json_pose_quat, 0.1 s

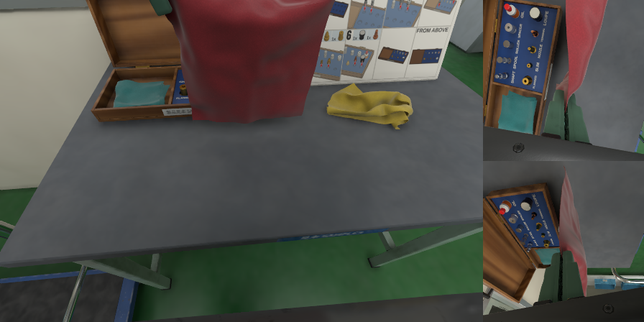R 565 -147 289, 17 45 -87, -98 -3 -21, 2. L 562 77 269, 20 -22 -95, -98 0 -20, 2. Base. Head -4 53. Camera 231 -5 354, 60 -4 -80, -7 -100 0
{"right": {"position": [0.565, -0.147, 0.289], "rotation": [0.233, -0.713, 0.655, 0.093], "gripper": 0.002}, "left": {"position": [0.562, 0.077, 0.269], "rotation": [0.007, 0.690, -0.708, 0.152], "gripper": 0.002}, "base": [0.000, 0.000, 0.000], "head": [-0.069, 0.926]}

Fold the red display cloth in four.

{"right": {"position": [0.566, -0.148, 0.287], "rotation": [0.238, -0.703, 0.664, 0.095], "gripper": 0.000}, "left": {"position": [0.564, 0.078, 0.270], "rotation": [-0.002, 0.692, -0.707, 0.148], "gripper": 0.000}}
